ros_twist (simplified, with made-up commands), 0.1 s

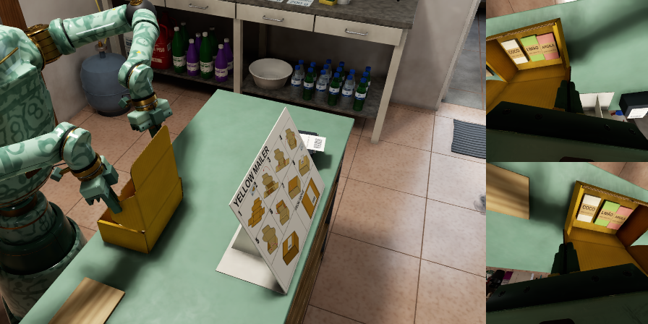R 533 -88 179, 27 13 -95, -53 85 -3, 2. L 508 160 184, 30 -7 -95, 32 95 3, 2. Base. Camera 1102 -639 950, -30 70 -65, 92 40 1

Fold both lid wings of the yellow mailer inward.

right_twist: {linear: {x: -0.015, y: 0.023, z: 0.000}, angular: {x: 0.02, y: -0.05, z: -0.48}}
right_gripper: {position: 0.003}
left_twist: {linear: {x: -0.011, y: -0.022, z: -0.003}, angular: {x: 0.01, y: -0.04, z: 0.49}}
left_gripper: {position: 0.003}
cmd_vel: {linear: {x: 0.000, y: 0.000}, angular: {z: 0.00}}
